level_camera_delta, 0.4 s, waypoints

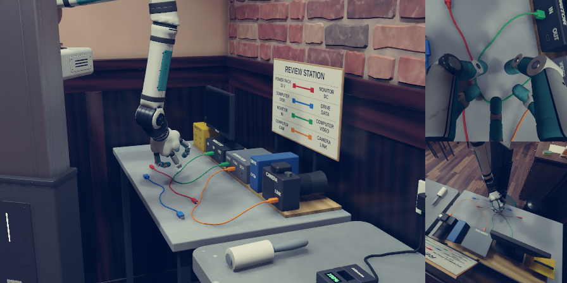R -134 458 1607, 23 70 68, 86 19 -48, 48, tips 0 -32 147, 30 -10 147, 19 26 147, -19 26 147, -31 -10 147. Base. Camera 550, 0 24 97, 100 1 0

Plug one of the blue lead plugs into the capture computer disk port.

R441513501493451502499t500500500i499501500m500500500r500499500l501500500 B500500500
